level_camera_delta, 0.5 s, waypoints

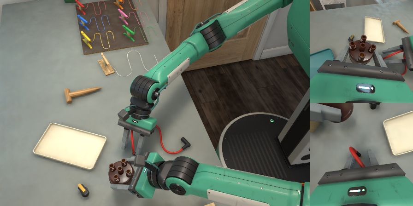R -69 830 478, -22 84 -50, -91 0 41, 40. L -86 763 355, -77 57 28, 34 -1 94, 73. Camera 875, 1 78 63, 100 -1 0

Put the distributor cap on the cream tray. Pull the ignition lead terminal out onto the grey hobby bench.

R520427577481500508523 L429503564500500500490
